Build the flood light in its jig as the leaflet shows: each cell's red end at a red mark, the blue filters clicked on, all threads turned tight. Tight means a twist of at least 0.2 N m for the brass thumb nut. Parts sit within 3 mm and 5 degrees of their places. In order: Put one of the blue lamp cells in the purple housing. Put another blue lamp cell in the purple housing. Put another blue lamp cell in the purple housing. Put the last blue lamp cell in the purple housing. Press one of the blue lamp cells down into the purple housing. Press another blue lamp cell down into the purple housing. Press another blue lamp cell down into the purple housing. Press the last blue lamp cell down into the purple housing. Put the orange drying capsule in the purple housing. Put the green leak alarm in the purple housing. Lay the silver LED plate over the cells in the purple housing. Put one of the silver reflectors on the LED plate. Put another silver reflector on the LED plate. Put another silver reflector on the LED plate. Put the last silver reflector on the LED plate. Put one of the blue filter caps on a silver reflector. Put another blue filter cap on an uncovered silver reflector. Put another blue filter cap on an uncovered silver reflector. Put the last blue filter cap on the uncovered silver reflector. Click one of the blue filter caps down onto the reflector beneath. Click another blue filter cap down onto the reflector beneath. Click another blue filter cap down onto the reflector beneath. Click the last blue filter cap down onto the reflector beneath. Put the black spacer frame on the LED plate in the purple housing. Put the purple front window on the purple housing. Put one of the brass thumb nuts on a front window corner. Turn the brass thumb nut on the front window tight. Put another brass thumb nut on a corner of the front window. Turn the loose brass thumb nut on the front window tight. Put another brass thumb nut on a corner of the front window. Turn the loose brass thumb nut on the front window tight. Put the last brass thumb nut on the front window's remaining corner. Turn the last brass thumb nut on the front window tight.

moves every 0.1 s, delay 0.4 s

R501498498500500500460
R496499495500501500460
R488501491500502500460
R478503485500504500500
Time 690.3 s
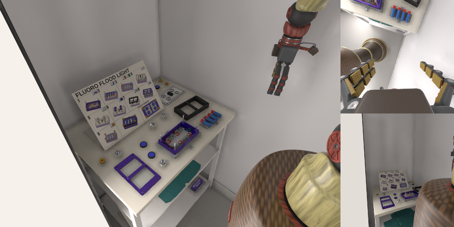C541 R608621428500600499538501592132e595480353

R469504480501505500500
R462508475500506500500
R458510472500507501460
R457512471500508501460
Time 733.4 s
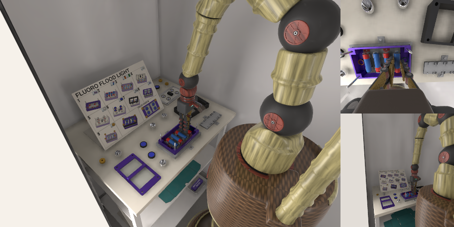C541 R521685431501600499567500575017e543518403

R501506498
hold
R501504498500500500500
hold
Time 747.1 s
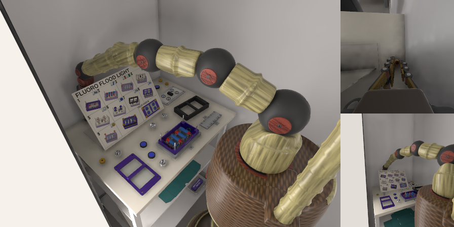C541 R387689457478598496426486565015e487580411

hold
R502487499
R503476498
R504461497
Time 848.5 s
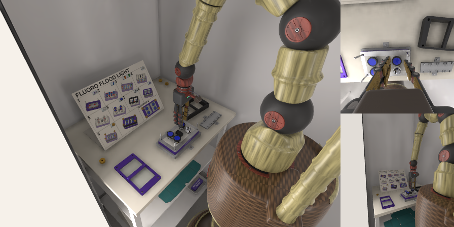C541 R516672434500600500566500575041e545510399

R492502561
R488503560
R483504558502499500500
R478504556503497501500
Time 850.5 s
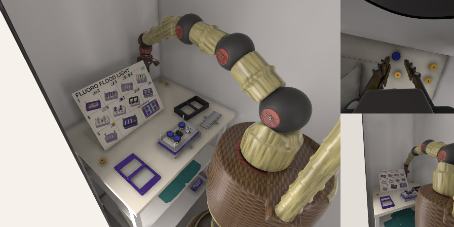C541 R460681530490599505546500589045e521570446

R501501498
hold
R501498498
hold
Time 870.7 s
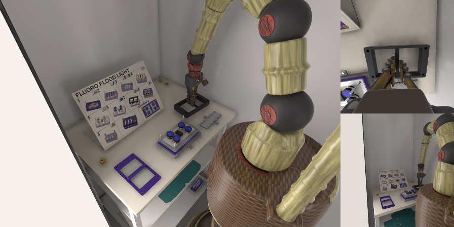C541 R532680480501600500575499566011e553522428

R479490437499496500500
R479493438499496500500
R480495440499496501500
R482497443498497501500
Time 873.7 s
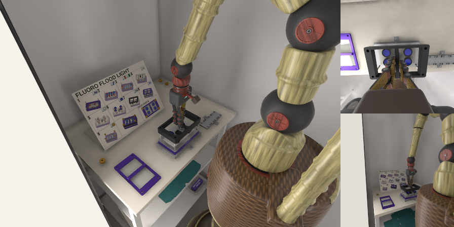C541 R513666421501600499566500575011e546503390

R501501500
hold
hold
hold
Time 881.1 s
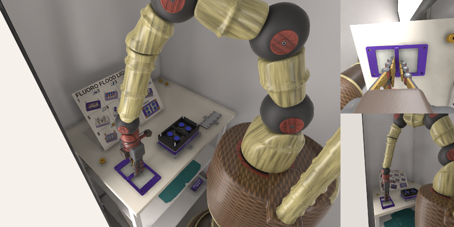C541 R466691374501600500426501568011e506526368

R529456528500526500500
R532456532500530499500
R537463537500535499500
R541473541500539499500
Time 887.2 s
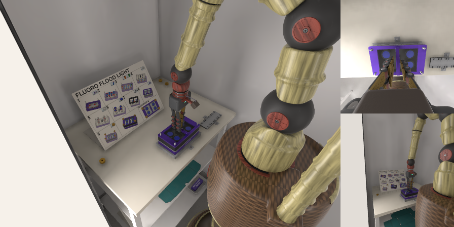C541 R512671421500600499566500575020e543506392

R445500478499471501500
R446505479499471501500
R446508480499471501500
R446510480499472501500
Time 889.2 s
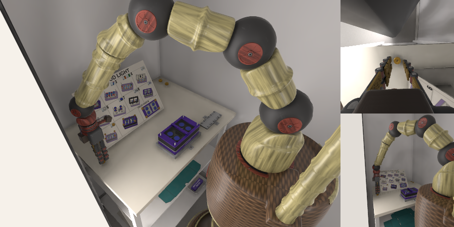C541 R425686388501600500425501566035e493538374

hold
R502498501
R502498502
hold
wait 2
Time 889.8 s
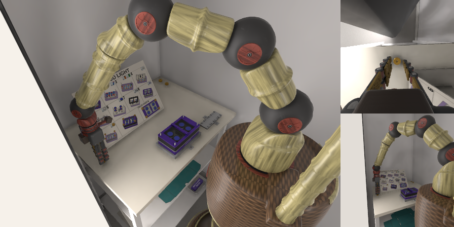C541 R425687388500600500425501566035e493538374

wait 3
R502504500
R502510500
R502511500
R501507500500500500481
R501504500
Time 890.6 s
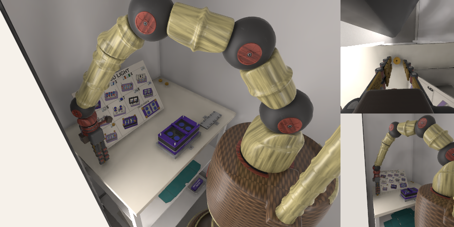C541 R425687389500600500425501566035e493538375

R502502500
hold
hold
hold
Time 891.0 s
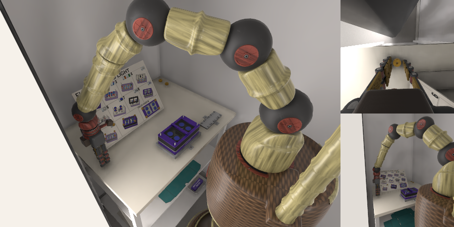C541 R425691388501600500425501566035e491541375

hold
hold
hold
hold
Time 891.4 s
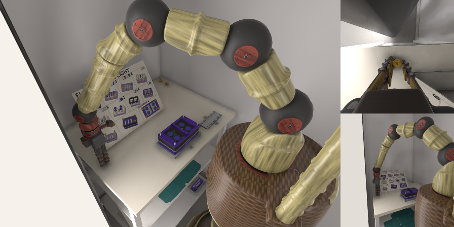C541 R425692388501600500425501566024e491542375

R504489501500499500490
R509479503500496500500
R522472508500487500500
R537472512499478500500
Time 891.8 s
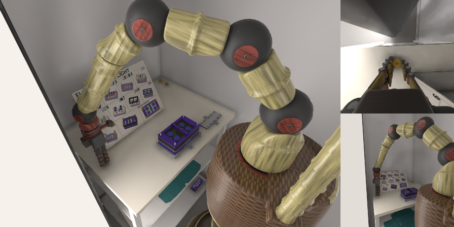C541 R425692388501600500425501566023e491542375

R549471516499472500500
R554471519500469500500
R557473519501467499500
R556474519501466499500
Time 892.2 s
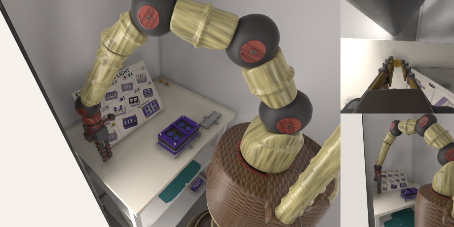C541 R431684390501600500417501556023e495535375

R557475519500466499500
R557476520500466499500
R557479519500466499500
R553482518500468499500
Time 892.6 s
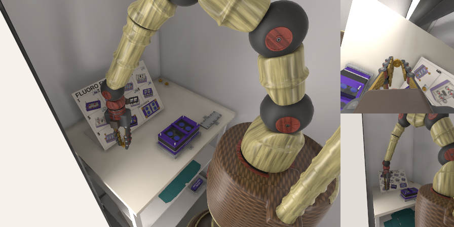C541 R454673398500600499401500513023e511520379

R545486516501473499500
R537491513501478499500
R525499508500485499500
R514507505500492499500
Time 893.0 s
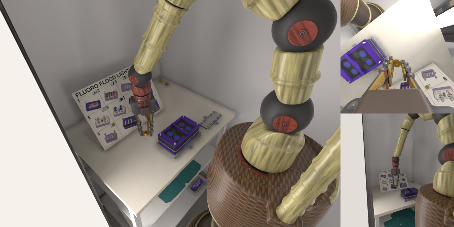C541 R478664406500600499407499464023e528508381

R506509502
R502508501501499499500
R501504500
hold
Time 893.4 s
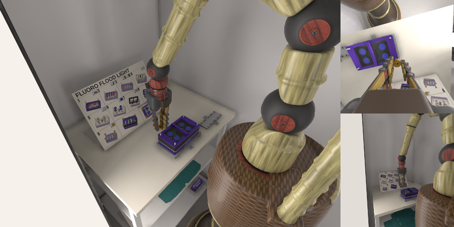C541 R491662411500600499421499439023e538504382

R501499500500500501500
R501499500
hold
hold
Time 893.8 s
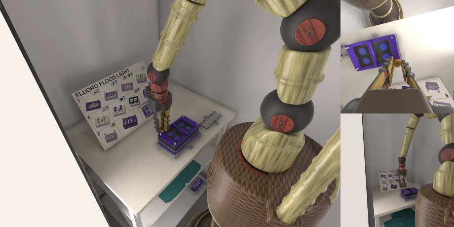C541 R492665411501600500422501438023e536506384

hold
hold
R501499499
hold
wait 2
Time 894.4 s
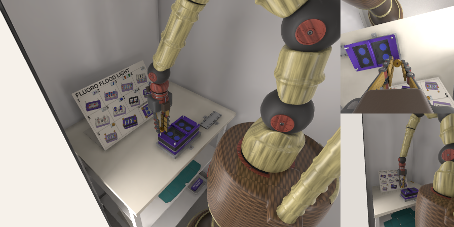C541 R492665411501600500422500438023e536506384

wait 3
R498502504
R496506507
R498508505
R500507502
R502504500
R502503499
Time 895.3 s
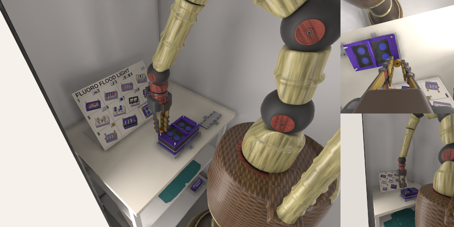C541 R491666411501600500422500438023e536506384

R502503499
R501504500
hold
hold
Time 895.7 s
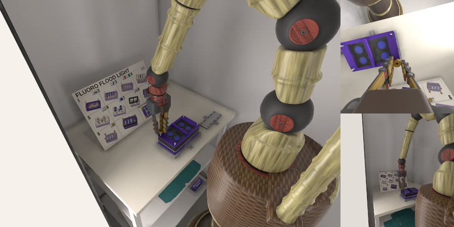C541 R490670413501600500422500438023e533509386

hold
hold
R501502500500505500500
R501504500500513500500
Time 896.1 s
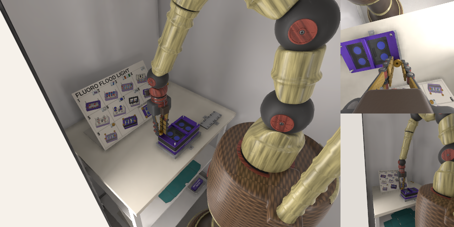C541 R490671413501600500422500438023e532510387

R501503500500531500500
R501500500500550500500
R501499500500559500500
R501499500500560500500
R501499500500561500500
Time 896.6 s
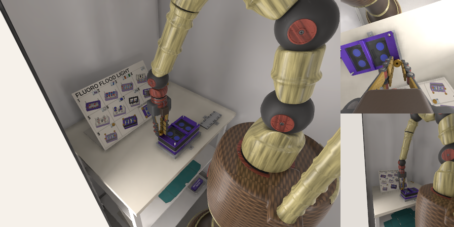C541 R490672413501600499417500445023e531511388

R501499500500561500500
R501499500500561500500
R501499500500561500500
R501499500500561500500
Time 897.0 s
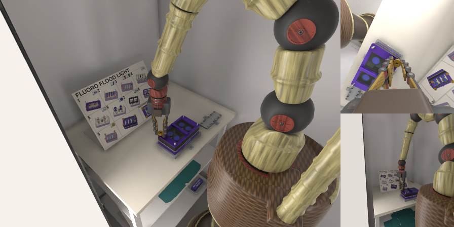C541 R490673413501600499402501521023e531511388

R501499500500561500500
R501499500500561500500
R501499500500561500500
R501499500500560500500
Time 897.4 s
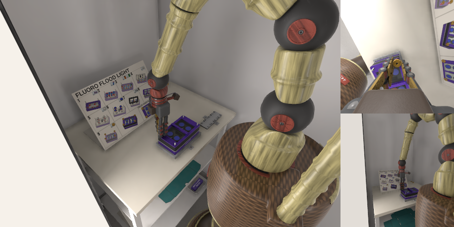C541 R490673413500600499446501584023e531511388

R501499500500560500500
R501499500500561500500
R501499500500561500500
R501499500500561500500
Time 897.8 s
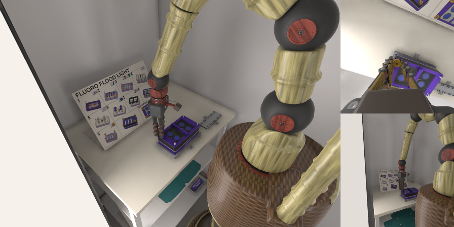C541 R491673413500600500543500590023e531511388

R501499500500561500500
R501499500500561500500
R501499500499558500510
R501499500499545500500
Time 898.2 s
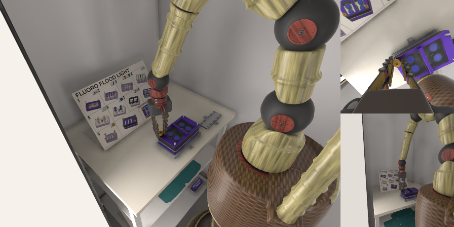C541 R491673413500600500597500524023e531511388

R501499500500528499500
R501498500500508499500
R501498499500490500500
R502498500500468501500
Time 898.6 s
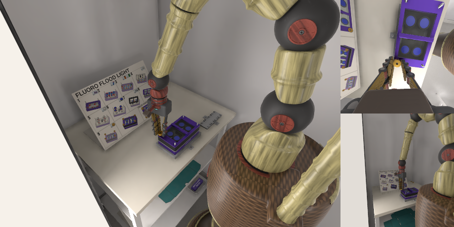C541 R491673413500600499580499440023e531511388

R502499500500449500500
R501499500500441500500
R501499500500439500500
R501499500500439500500
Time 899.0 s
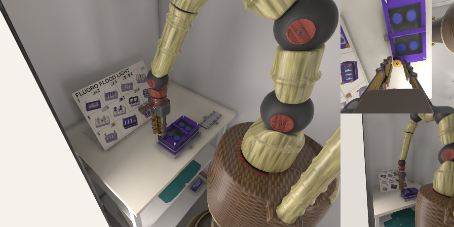C541 R490673413501600499568499427033e531511388

R501498500499439500500
R501498500499439500500
R501499501500440501500
R501499501500440501500
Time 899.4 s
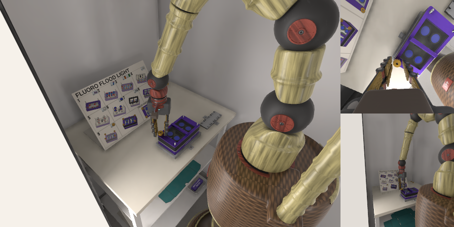C541 R490673413501600500600499499033e531511388

R501499500500439500500
R501498500500439500500
R501499500500439500500
R501499500500439501500
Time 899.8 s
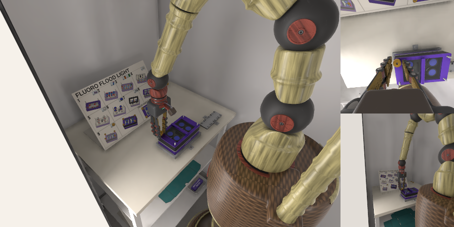C541 R490673413501600499563500577033e531511388

R500499499500439501500
R501498499500439500500
R501498500500439500500
R501498500500440500500
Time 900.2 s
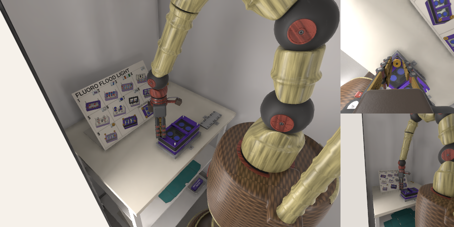C541 R490673413501600499479501598033e531511388

R501499499500440500500
R501499499500439501500
R501499499500441501484
R501498500500451500500
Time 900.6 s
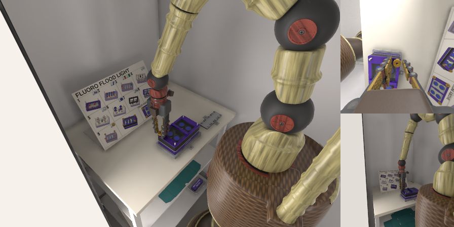C541 R490673413501600499410501544033e531511388

R501498500500463500500
R501498500500479500500
hold
hold
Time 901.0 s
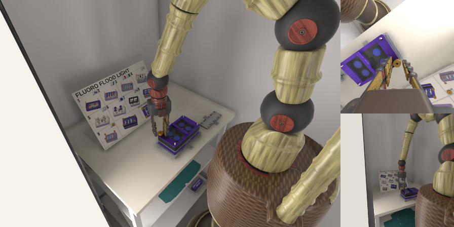C541 R490673413500600500409500459033e531511387

hold
hold
hold
R501499500500525500490
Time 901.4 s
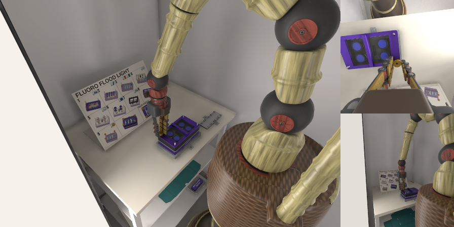C541 R490673413501600500429500430024e531511387

R501499500500549500500
R501499500500559500500
R501499500500560500500
R501499500500561500500
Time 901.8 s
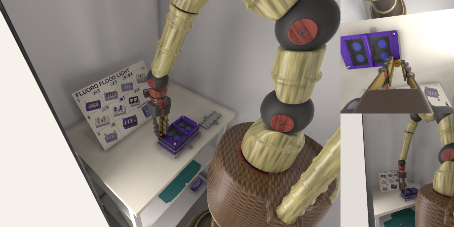C541 R490673413501600500429500430023e531511387

R501499500500561500500
R501499500500561500500
R501499500500560500500
R501499500500560500500
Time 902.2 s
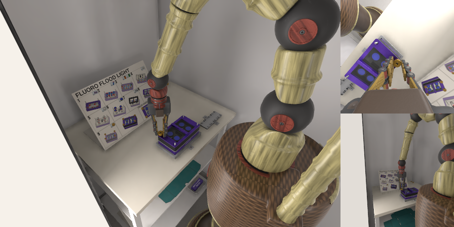C541 R490673413501600499400501490023e531511387

R501499500500560499500
R501499500500561499500
R501499500500561500500
R501499500500561500500
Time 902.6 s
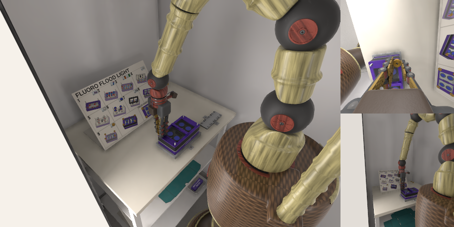C541 R490673413500600499439501579023e531511388

R501499500500560500500
R501499500500560500500
R501499499501560500500
R501499499501561500500
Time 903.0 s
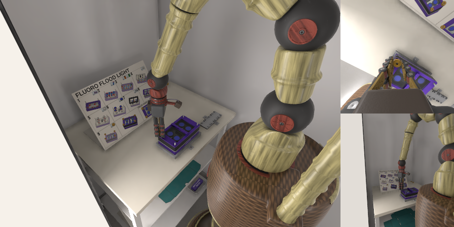C541 R490673413501600499523500597023e531511388

R501498499500561500500
R501498499500560500500
R501498499500560500500
R501498500500561500500
